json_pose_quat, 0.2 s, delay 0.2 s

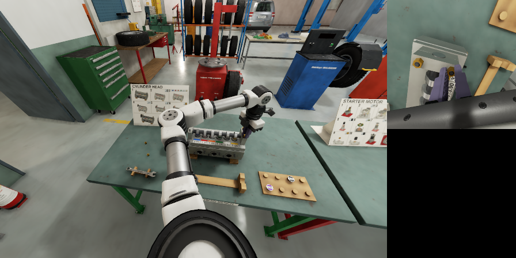R 744 -189 990, 0 -1 -100, -87 -49 1, 12. Base. Camera 251 12 1473, 71 10 -69, 14 -99 0
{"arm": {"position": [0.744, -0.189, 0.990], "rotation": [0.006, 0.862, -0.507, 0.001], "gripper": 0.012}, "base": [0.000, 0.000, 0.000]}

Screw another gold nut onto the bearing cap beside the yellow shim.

{"arm": {"position": [0.745, -0.190, 0.990], "rotation": [0.004, 0.861, -0.508, 0.004], "gripper": 0.027}}
